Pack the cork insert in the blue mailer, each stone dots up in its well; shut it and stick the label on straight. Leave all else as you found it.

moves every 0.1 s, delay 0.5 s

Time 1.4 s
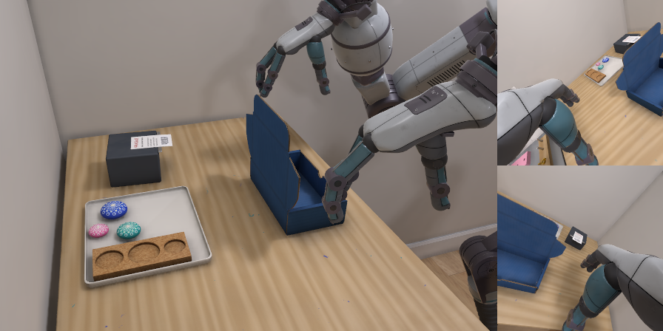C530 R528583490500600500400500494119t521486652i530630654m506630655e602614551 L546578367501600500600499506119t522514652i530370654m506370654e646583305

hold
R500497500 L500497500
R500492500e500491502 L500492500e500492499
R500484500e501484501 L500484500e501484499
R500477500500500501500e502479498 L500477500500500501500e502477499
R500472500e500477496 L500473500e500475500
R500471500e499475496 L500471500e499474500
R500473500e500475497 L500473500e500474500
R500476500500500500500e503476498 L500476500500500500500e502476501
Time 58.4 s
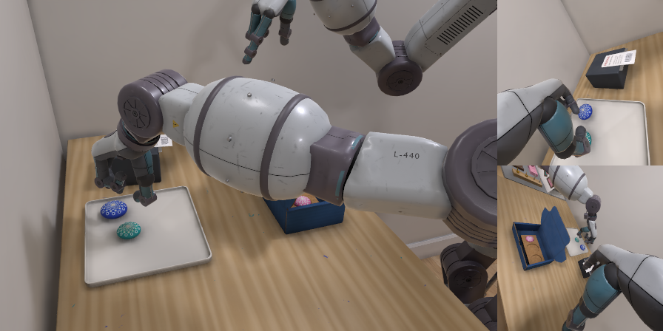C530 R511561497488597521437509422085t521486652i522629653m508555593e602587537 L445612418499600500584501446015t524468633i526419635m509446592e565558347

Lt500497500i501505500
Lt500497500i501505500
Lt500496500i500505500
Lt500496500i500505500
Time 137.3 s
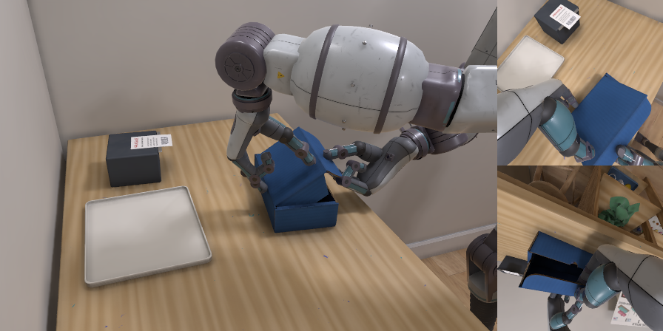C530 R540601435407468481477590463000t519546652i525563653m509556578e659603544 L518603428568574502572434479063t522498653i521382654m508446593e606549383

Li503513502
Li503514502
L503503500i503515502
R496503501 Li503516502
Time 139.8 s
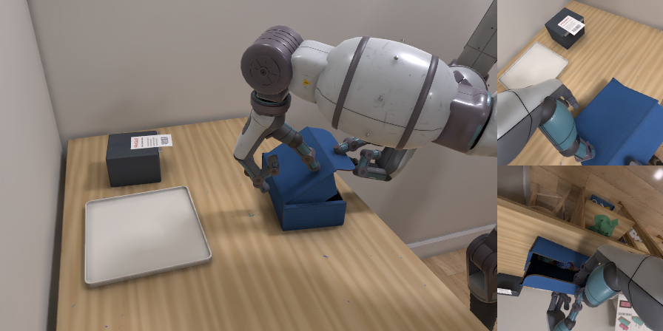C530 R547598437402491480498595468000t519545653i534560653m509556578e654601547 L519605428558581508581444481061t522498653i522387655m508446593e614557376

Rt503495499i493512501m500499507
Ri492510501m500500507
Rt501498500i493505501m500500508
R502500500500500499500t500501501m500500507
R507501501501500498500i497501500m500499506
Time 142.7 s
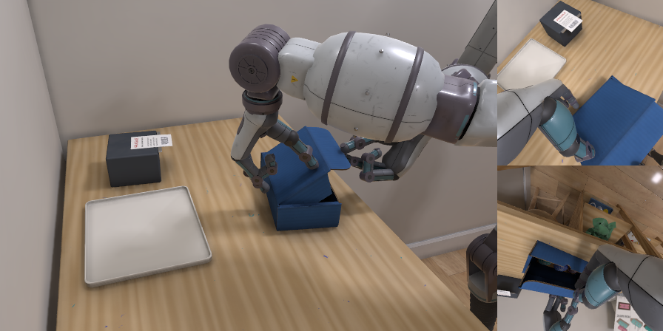C530 R549599437402493480499595469000t521545653i526562654m509554592e655601547 L519605428565576504575437480061t522498653i522387655m508446593e609552381

R490506498502499493500i500498500e487500492 Li500503500
R490505498502500491500e486500491 Li500504501
R490504498502500491500
R493502499501500494500t501504499i501497499 Li501506501
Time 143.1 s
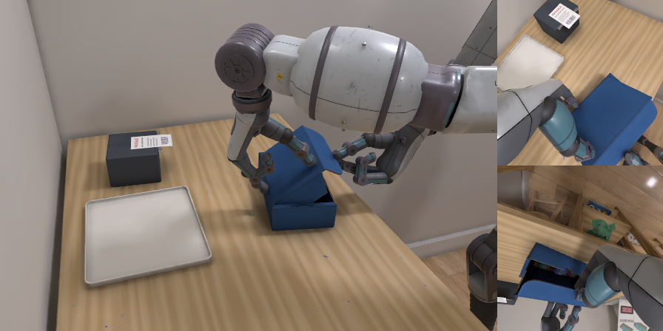C530 R546602436402500480506595470000t521546653i526561653m508554588e651601546 L518604428568573502572434479062t522497653i521384654m508446593e606549383

Rt501506499i501496498
R498501500i501497499 Li502507501
Rt501507499 Li502507501
Rt501508498i500495498m500500499 Li502508501
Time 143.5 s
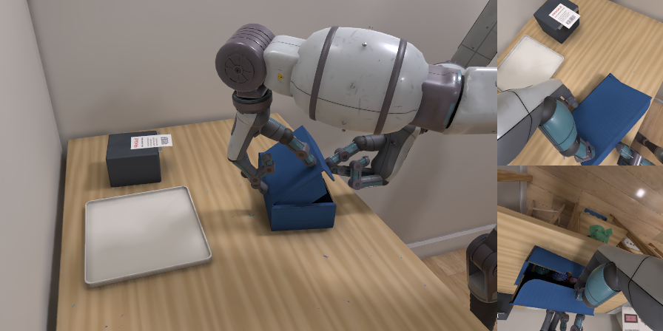C530 R543605435403511480517595472000t521547652i526561654m508554587e645601543 L518604428568573502572434479063t522498653i520383654m508446593e606549383

Rt501509498i500493498
Rt502509497i501492497m500500498
Rt502510497i502491497 Li501509501
Rt502511496i502490496
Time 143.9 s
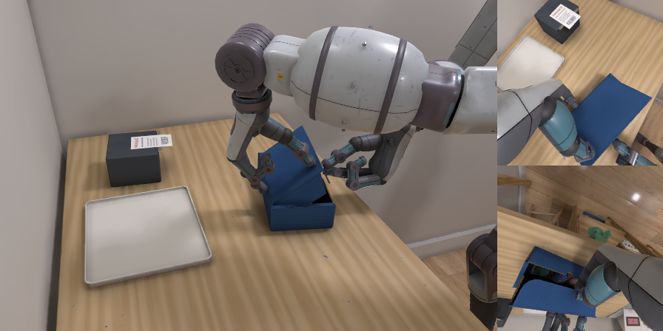C530 R542605435403513480519594472000t521547653i526562654m508554587e644600542 L518604428568573502572434479062t522498653i521384654m508446593e606549383

R499500498501500497500t502509497i501492497 L501500500500501500500
R499498497502500492500t501500499i499503500m500500503 L502501500501502502500i502509501
R498497496502500487500t501490500i498515501m500500506 L503501499502503504500
R498497497503500485500t501486501i498520501m500500507 L503502499502504504500i502508501
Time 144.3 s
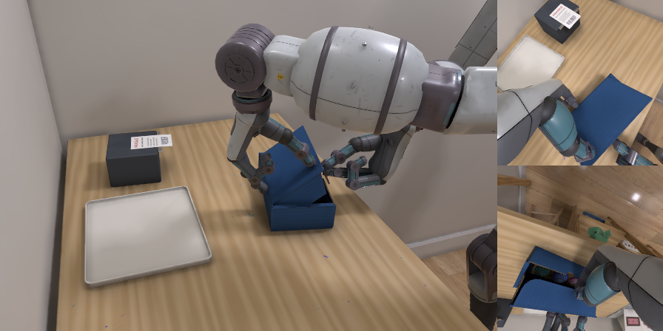C530 R542605435403513480519594472000t520548653i526562654m509554586e644600542 L518604428568573502572434480062t522498653i521385654m508446593e606549383

R497497498503500487500t500485501 L503501499502505504500
R496497500502500490500t500486501i499509500 L503502499501504504500t498499500
R497499500501500492500t500489501e491500489 L504503499501503503500
Rt500490502 Li501505501
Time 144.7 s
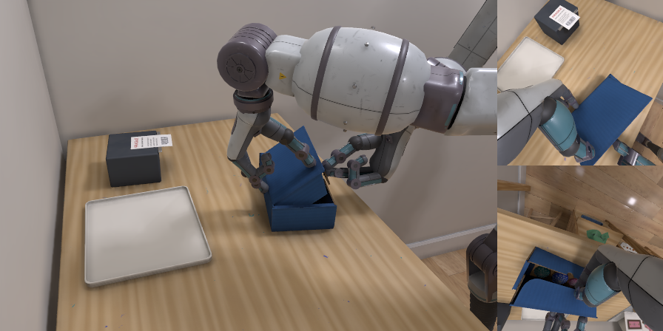C530 R543605435405523481528593474000t521546652i525566655m509554588e640600539 L518604428566576501574436477061t522498653i521387654m508446593e608550382

Rt501491502 Lt497498500i501504501
Rt500491502 Lt496498500i501504501
hold
Rt500492502 Lt496498500i501503500
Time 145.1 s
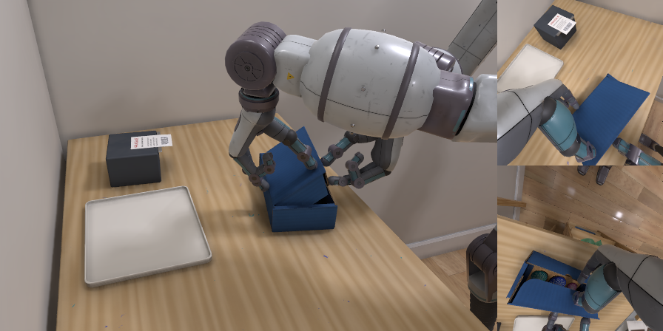C530 R543605434409538481542588477011t521537652i523582655m509554593e635600534 L518604427562579499576441473060t523498653i522389655m508446593e609552379

hold
R496500501501500499500 L503504499501500501500
R494502500501500497500 L504505499502499503500
R495504500501500496500 L505506499502499505500i501502500
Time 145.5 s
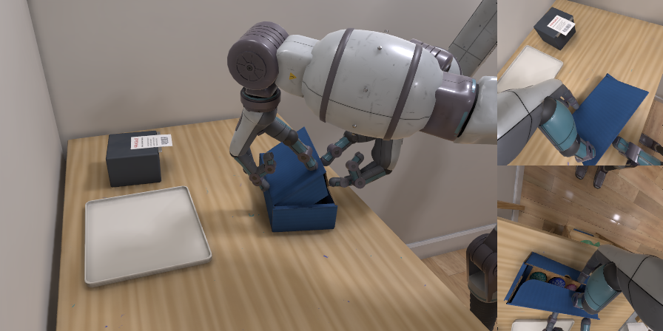C530 R543605434410539481543587477013t522535653i523582655m509554593e634600534 L518604427561579499576441472060t522498653i521389655m508446593e610552379

R497507500t500493502 L506507498503498508500i501502501
R500509501500500498500 L507508499504498509500
R501511502501500497500 L507508499504498509500i501501501
R501510502501500497500 L507509499503499509500
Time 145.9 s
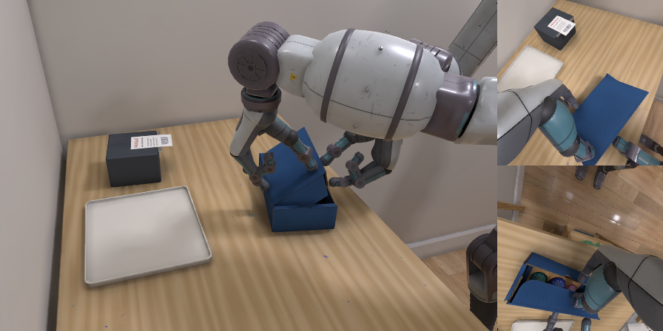C530 R543605434411541482544587478013t522535653i523582655m509554593e634600533 L519604427560580501577442473060t521498653i521388655m508446593e611553378

R501510501 L506509499503499509500t498497501i501502500
R500508501500500498500t500495501 L505508499503499508500t499497501i501500500
Lt500493500i500503500m500500499
R498500501t500495500 Lt501492500i500505500m500500497
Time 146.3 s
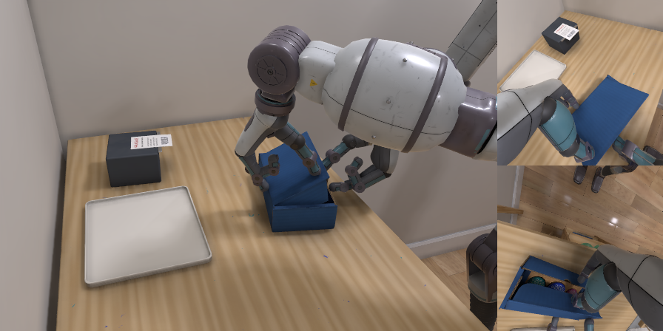C530 R544609434412544482548585478015t521533654i523582655m509554593e634600533 L520606427550586506584453473061t521498653i521387655m508446593e618560372

Li500506501m500500496
L502504500m500500496
Lm500500497
R498500500t499493501 L502504500501500502500m500500496
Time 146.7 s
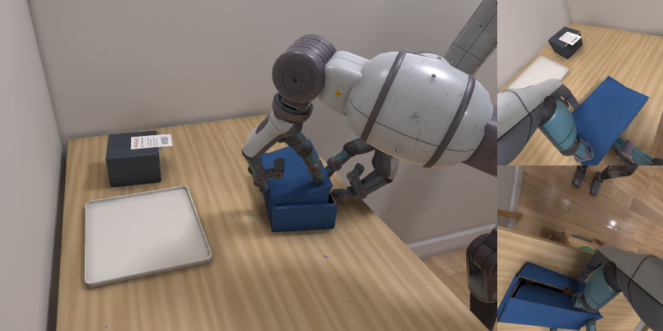C530 R545613434413547482550584479013t522535654i523582655m509554593e635600533 L521607427541591509589463474061t521497654i522385655m508446593e624565369

R497501500500500499500 L502506500502499507500t500496500i500505500m501500496
R499501501501500498500 L503507500503499510500t500497500i500503500
R503500501501500498500t498493501e501501497 L502507499504499510500t500498500e521514488
R508498502500500498500e505502498 L501507499503499510500t500499500i501501500m500500501
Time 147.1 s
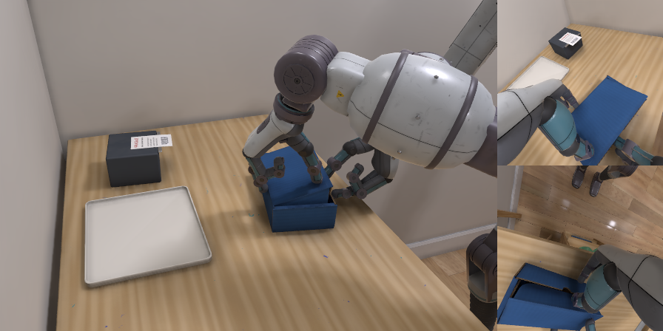C530 R545613435414547482550584479013t522535653i523582655m509554593e635600533 L521607427541591509589463473059t521495653i521385655m508446588e624565368

R513496503500500499500t497493501 L500506499503500510500i501501500m500500502
R518494504t499498500 L500505499503500509500t499500500m499500503
R520491504t500504500 L501504499503500508500i500501500m500500503
R519488504t501505499 L501504500502500507500t499500500m500500507
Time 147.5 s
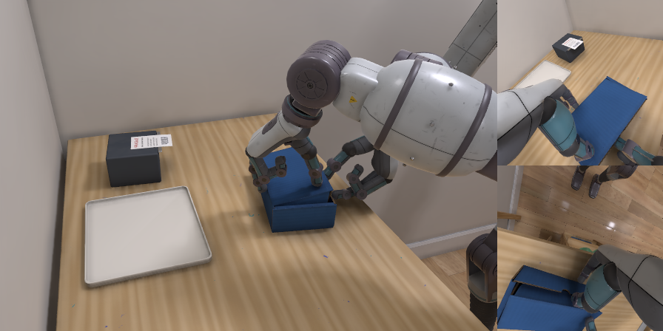C530 R545613435415549483552583479013t523535653i523582655m509554593e635600533 L520609427531594513593473474059t522495653i520386654m509446584e630569365

R517487503t501505499 L501505499502500506500i500499500m500500506
R512490502e506502499 L501504499501500505500i500499500
R506496501
R501499500 Lt498499501
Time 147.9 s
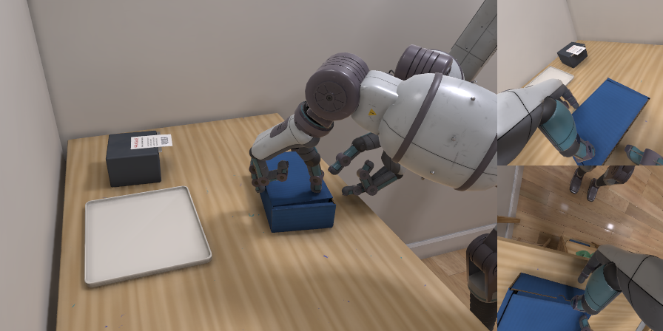C530 R552611436415550483553583479018t520530654i523582655m509554593e638601535 L520610427519597516595485474061t522497653i521387654m509446587e636573363

L500502500501500501500
hold
Lt498499500
L500500500500500500500t498499500
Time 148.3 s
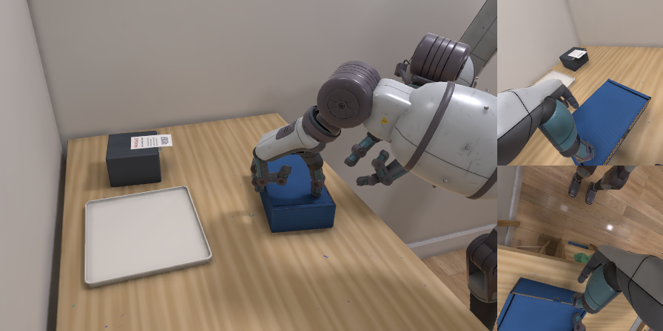C530 R558607437415550482553582479013t521535653i523582655m509554593e640601535 L520611427514598517596491474061t522498653i521387654m509446593e639575362

hold
hold
Lt500500499
Lt501500499
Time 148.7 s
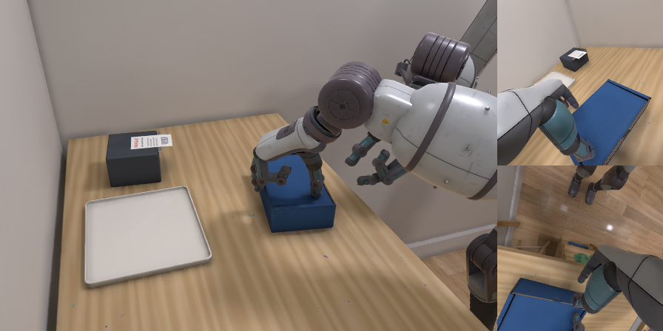C530 R557607437415550483553582479013t521535653i523582655m509554593e640601535 L520611427514597518596491474061t522498654i521387654m509446593e639576362

hold
R502499500 L501502500500500502500
R502498501 L501503500501500502500
R502499501
L501502500500499501500t500501501
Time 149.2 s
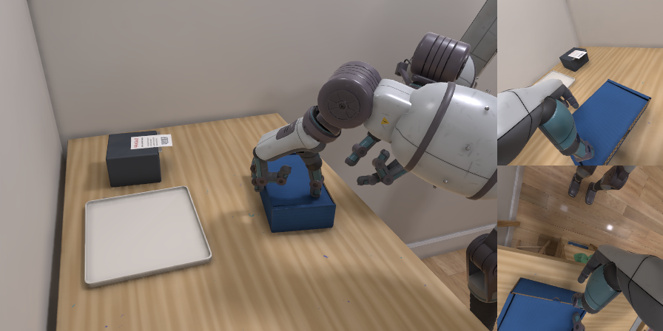C530 R557606437415550483553582479013t521535653i523582655m509554593e640601535 L520611427514597518596491474060t521497653i521387654m509446593e639575362

hold
L501502500500500501500
R498499502 L500501500t501501500
R490494510 L499493500
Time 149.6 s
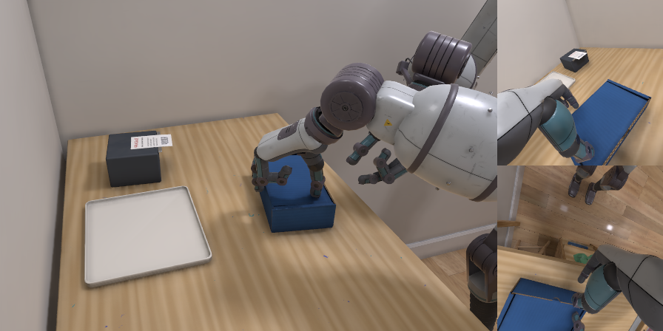C530 R558606438415550483553583479013t521535653i523582655m509554593e640601535 L520611427512598518596493473060t521497653i521387654m509446593e640576362

R480489520501499499500 L497484499500503501500
R470483530e482490516 L494478495500512503500
R463480538e481487519 L494482492499522504500
R458481540501500499500e478485521 L496490490498528505500
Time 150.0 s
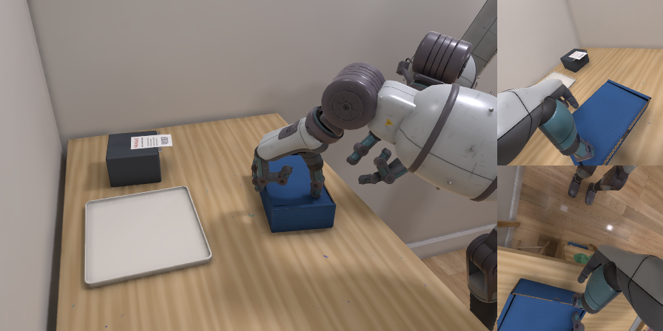C530 R558606438415550483553582479013t521535653i523582655m509554593e640601535 L520611427512598518596493474060t521497654i521387654m509446593e640576362

R453482538e474483519 L497494489498531506500
R448488533502499500500e473484514 L497498488498532506500
R444493528e471484508 L497499488498532505500
R440498521e470485501 L497499488498531505500
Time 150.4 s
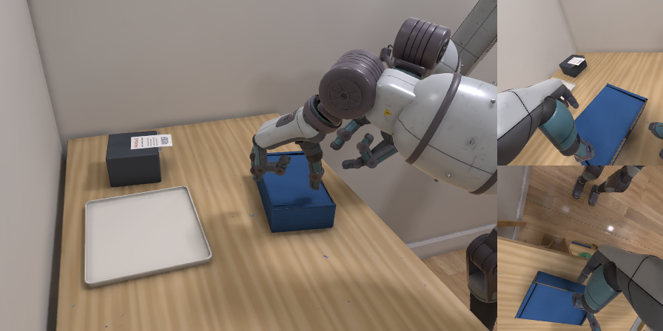C530 R547600449416551482554582480013t521535653i523583655m509554593e633597542 L518604425511598515591496458061t522498653i521387654m509446593e637572358

R439504515501500499500e470485495 L498499489498531505500
R438508511e469485490 L498499490498529505500
R437508509e469485488 L498498490498526504500
R438510508e469485485 L499501492498520503500
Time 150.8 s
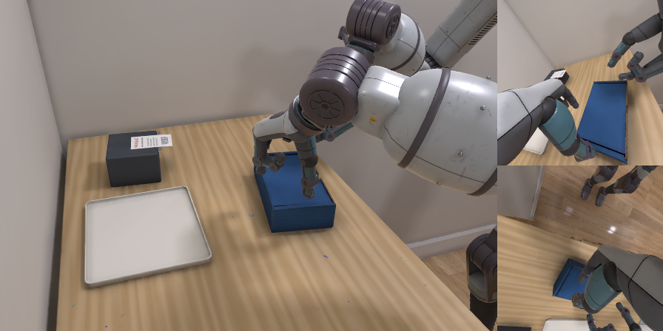C530 R525594464416552482554582483013t521535653i523583655m509554593e622590548 L517602420507599507564501423061t522498653i521387654m509446593e631564355

R439510508e469483484 L499500495499514502500
R441508507501499501500e469482483 L499498498500508501500
R447508506e472482482
R460508504501500500500
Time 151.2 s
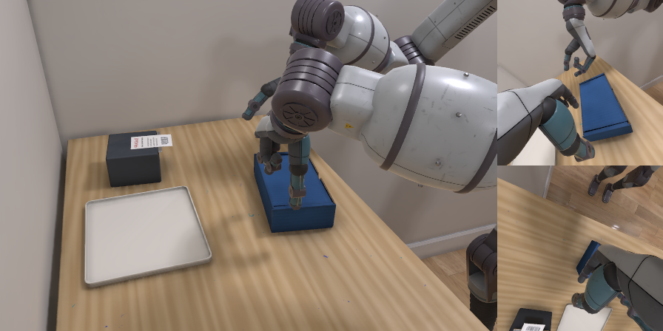C530 R499597469417553483555582483013t521535653i523583655m509554593e609584544 L516602415501600503526502404061t522498653i521387654m509446593e624557356

R472504503
R487503502
R497502500
hold
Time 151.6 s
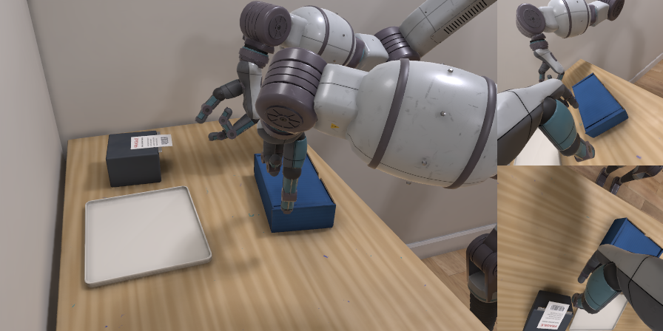C530 R474600472417553482556582485013t521535653i523583655m509554593e596576537 L516602414499600502513502401061t522498653i521387654m509446593e622555357

hold
hold
hold
hold
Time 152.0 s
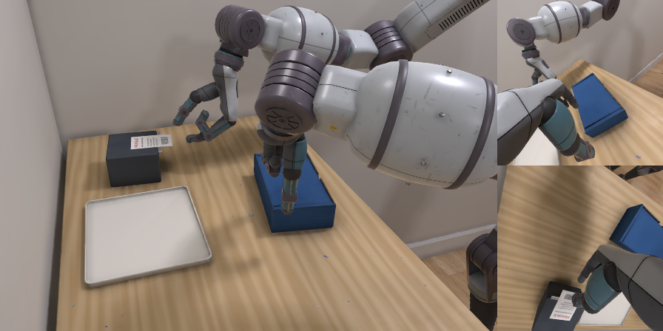C530 R467602473417553483556582485013t521535653i523583655m509554593e591573535 L516602414500600502513502401061t522498653i521387654m509446593e622555357

R492504496 Lt500499500i500503500
R484509492 Lt500496500i500506500
R482510491
R484511493 Lt500496500i500506500
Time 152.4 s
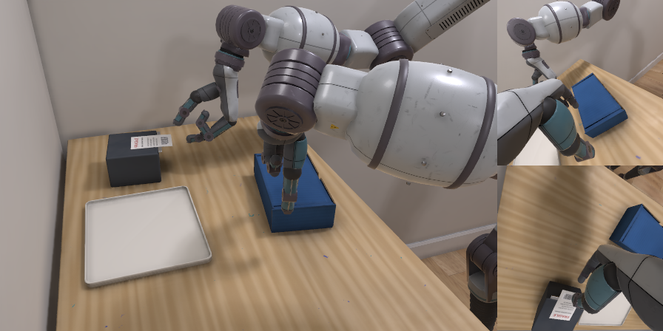C530 R467601473417553483555582485013t521535653i523583655m509554593e591573535 L516602414500600502513502401061t522498653i521387654m509446593e622555357

R487508496 Lt500496500i500506498
R492507499 Lt499496500i500506496
R496503500 Lt500496500i501506492
Lt500496500i501504492
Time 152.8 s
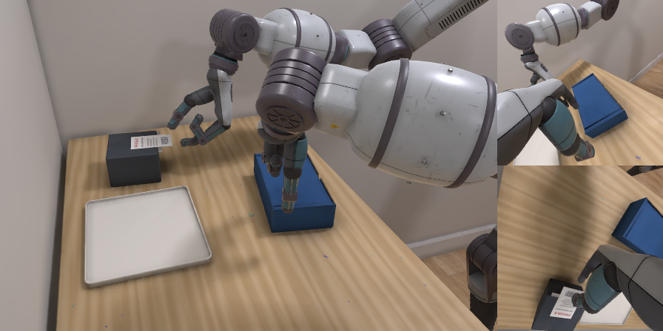C530 R462604470417553483556582485013t521535653i523583655m509554593e588571530 L516602414500600502513502401056t522495653i521392654m509446593e622555357

Lt500496498i501504492
Lt500496496i501504492
Lt500495492i501504492
Lt500496492i501504493
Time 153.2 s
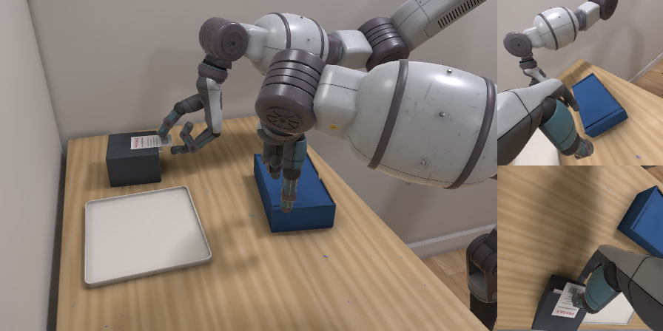C530 R458607469417553483556582485013t521535653i523583655m509554593e586570528 L516602414500600502513502401048t521491653i522400650m509446593e622555357

Lt501497493i501504496
Ri500499500 Lt502496491i501504498
Rt500503500i500495500 Lt502495492i501504500
Lt501495492i500505500
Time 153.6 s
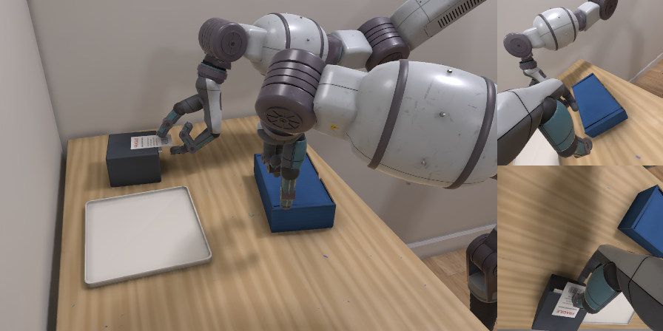C530 R458607469417553483555582485013t521535653i523583655m509554593e586570528 L516602414500600502513502401039t522485650i524406639m509446593e622555357

Rt500504500i500495500 Lt501496495i501505500
Rt500503500i501495500 Lt500496497i500505500
Rt500503500i501495500 Li500505500
Rt500503500i501495500 Lt500497499i501505500
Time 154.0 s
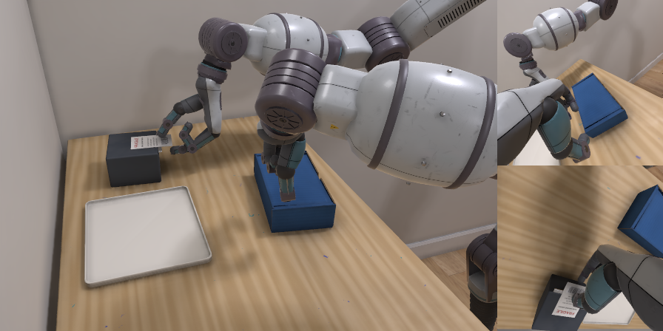C530 R458607469417553483555582485012t521535653i523581655m509554593e586570528 L516602414500600502513502401030t524479639i525411635m509446593e622555357

Rt500503500i501495500 Lt500496500i500505500
Rt500503500i501495500 Lt500495500i500505500
Rt499504500i500494500 Lt500495500i500505500
Rt500504500i500494500 Lt500495500i501505500
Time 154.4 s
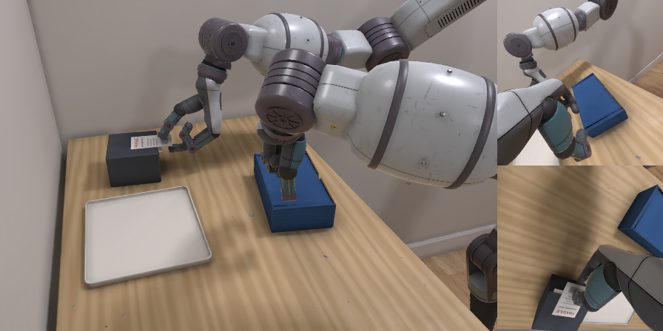C530 R458607469417553483555582485005t522539653i524575655m509554593e586570528 L516602414500600502513502401023t524474634i525417635m509446593e622555357

Rt500504500 Lt500495500i501505500
R500499500t500499500 Lt500495500i501505500
R500491500t501504499i501495498m500500499 Lt500496500
R502480499t501508498i502491497m500500496 Lt500496500i500502500
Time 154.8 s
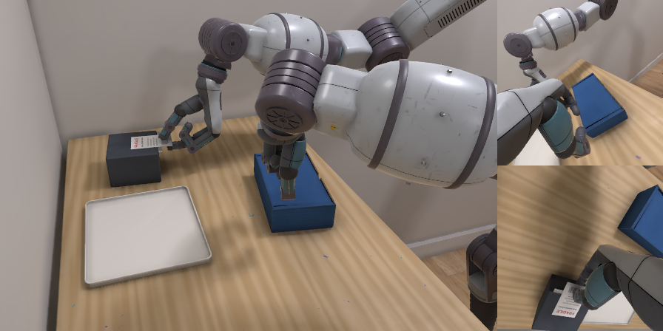C530 R458607469417553483555582485000t522543653i525569655m509554593e586570528 L516602414500600502513502401014t524469634i526423636m509446593e622555357

R513471499500501503500t501512497i502488496e507506508 Lt500496500
R528470498499503505500m500500496 Lt500495500
R542481492499503505500t501509497m500500496 Lt500495500
R547491484499502504500m500500496 Lt500495500
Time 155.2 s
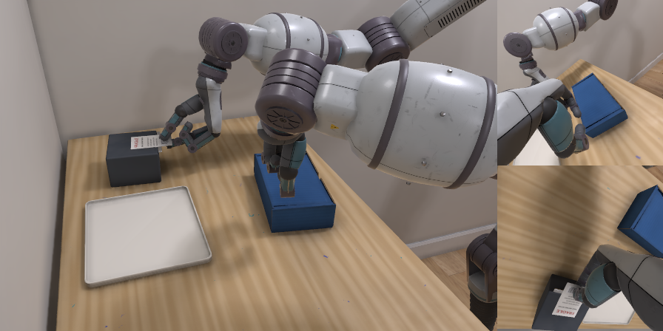C530 R458606469417553483555582485000t521544653i525564655m509554593e586569528 L516602414500600502513502401006t524464634i527429636m509446593e622555357

R551502478500501502500m500500496 Lt500499499i500501499
R551506476500501501500m500500496e529523502 Lt501497498i501504498m500500497
R550506476500501502500e529522500 Lt500498500i500499500m499500500
R551506476m500500496e528521500 Lt500498499i500501499m500500499
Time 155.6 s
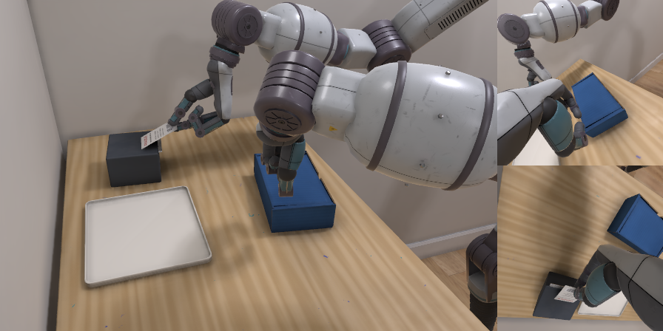C530 R467594468414548485550585483000t521547653i525562654m509554588e591574533 L516602414500600502513502401001t524458634i527429636m509446593e621555357

R552506477500501501500e527519500 Lt499499501i499498501m500500502
R551506478499501501500e527518498
R550505477499501502500m500501498e528517497 Lm500500501
R551507477e527516495
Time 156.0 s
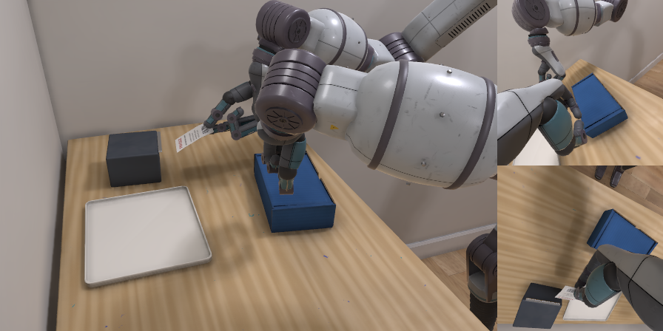C530 R488595459412545486547586482000t521547653i525562654m509554583e603583535 L515602414500600502513502401000t525455633i528431634m508446591e622555357

R550506477500501501500e526515494
R546505478500501502500e524513493
R537504483e519511494
R528503488
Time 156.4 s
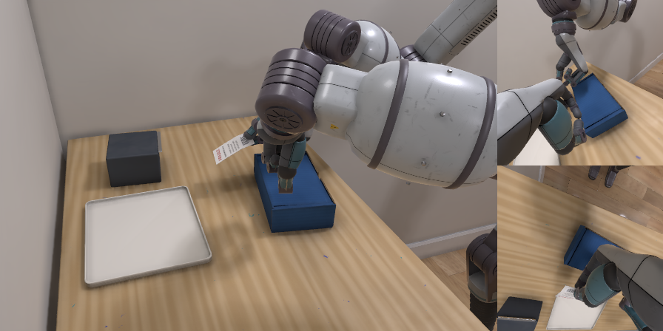C530 R510597450411543487545587480000t521547653i525562654m509555580e614591534 L516601414500600502513502401000t524454633i527429635m508446593e621555357

R515502493
R505500497
R500500499500500500500
hold
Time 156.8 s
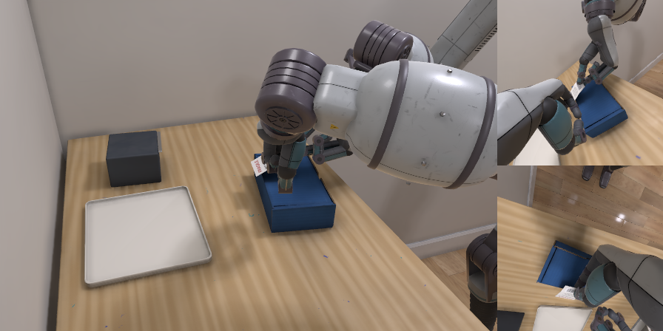C530 R529599441410541488542588480000t521547653i525562654m509555579e624596532 L516601414500600502513502401000t524454634i527429635m508446593e621555357

hold
hold
R500507500500502503500 L500502512
R500513500500504506500 L500504526
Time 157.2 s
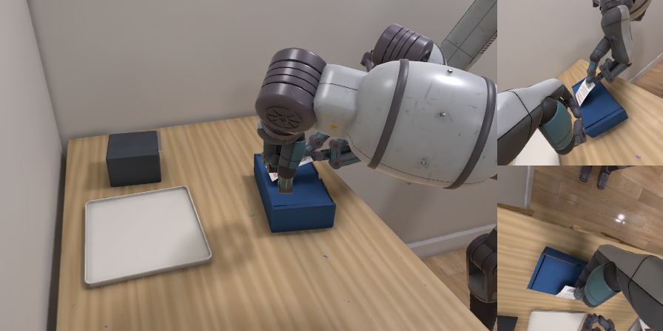C530 R533600439410541488542588480000t521547653i525562654m509555579e626597531 L516602414500600502513502401000t524454634i527429635m508446593e621555357

R501516500500504507500 L501507538
R501513500500503506500 L500506541499501500500
R501511500500502503500 L500508541
R501508500 L500510537
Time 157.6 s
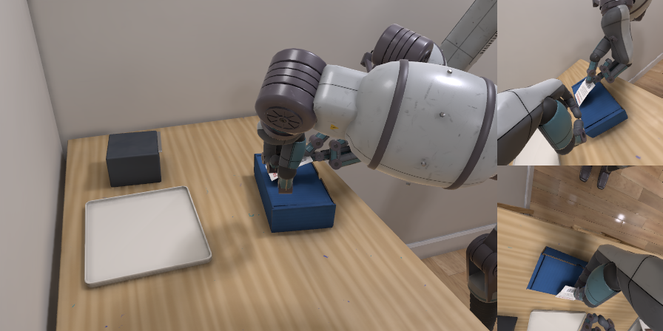C530 R533600439409540489541589479000t521547653i525562654m509555579e627597531 L516602415500600502513502401000t524454634i527429635m508446593e621555358

L500514526
R501501500500500500500 L500516515
R500500500 L500516505
L500514502
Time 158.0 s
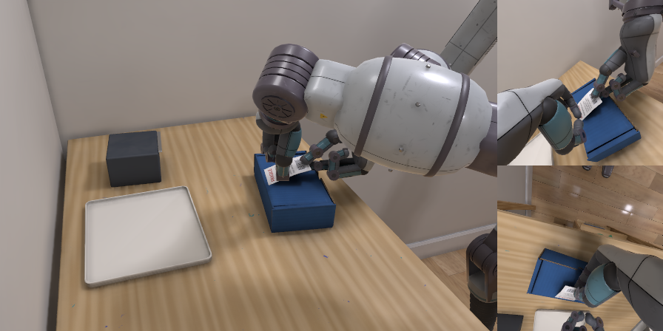C530 R533606439406532494533592478000t521547653i525562654m509555579e631599532 L516605432500600501512501401000t524454634i527429635m508446593e618558366

L500513501
L500513501
hold
L501505499
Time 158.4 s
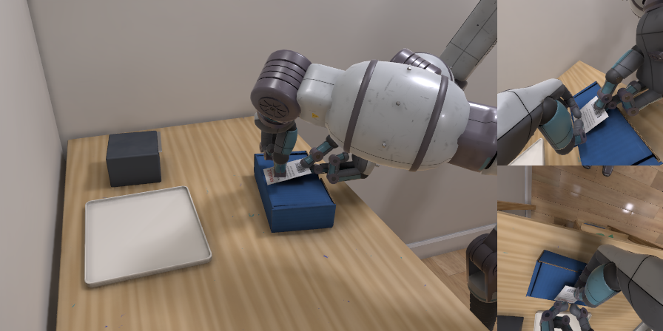C530 R533607439406532494533592478000t521547653i525562654m509555579e632599532 L516611439500600501512501401000t524454634i527429635m508446593e618560371

Lt501500500
Li500499501
Lt501501501
Li499498502
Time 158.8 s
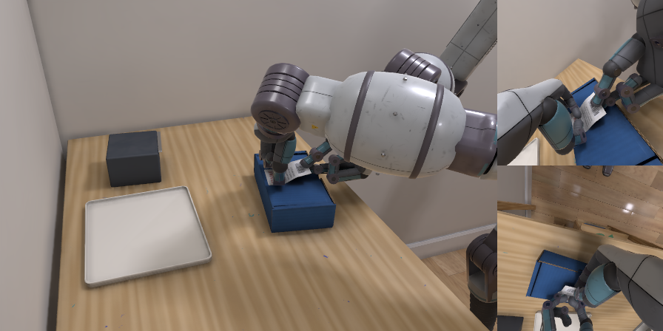C530 R533607439406532494533592478000t521547653i525562654m509555579e632599532 L516614440500600502512502401000t524454633i527430634m508446593e618561373

Rt502507498i501493498
Rt501502499i501498499 Lt500502501
Rt500499500i500501500 Li499497502
Lt500502501
